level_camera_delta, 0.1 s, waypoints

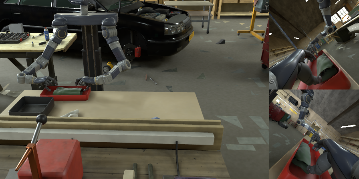R -645 852 1872, 65 76 1, 76 -65 1, 60, tips 15 9 124, 24 84 126, 6 84 126, -10 40 66, -21 39 59. L -425 851 1869, -64 76 8, 76 65 -9, 60, tips 15 -9 125, 24 -84 125, 6 -85 126, -10 -40 66, -21 -39 60. Base. Camera 1744, 0 43 90, 100 1 0

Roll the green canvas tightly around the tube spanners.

R500500500500500500501t500500500i500500500m500500500r500500500l499500500 L500500500500500500499t499500500i500500500m500500500r500500500l500500500 B501500500
